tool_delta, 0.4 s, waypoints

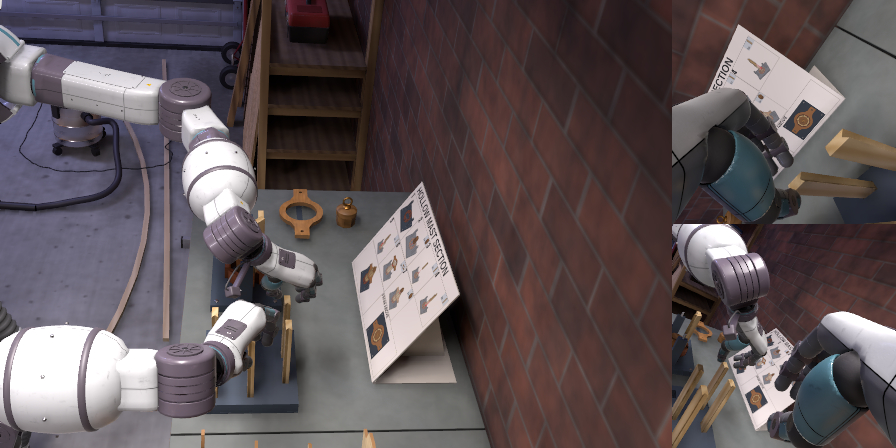R -63 929 916, 22 87 45, 39 -50 77, 26, tips 21 35 153, 30 81 155, 6 81 154. L -9 1062 1212, -4 90 44, -100 0 -9, 26, tips 21 -34 153, 30 -81 154, 5 -81 155. Base. Camera 1273, 5 59 81, 100 -8 0

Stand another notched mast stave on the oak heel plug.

R500500500t500500500i500500500m500500500 L512499530500500500501t500501501m500499500 B500500500
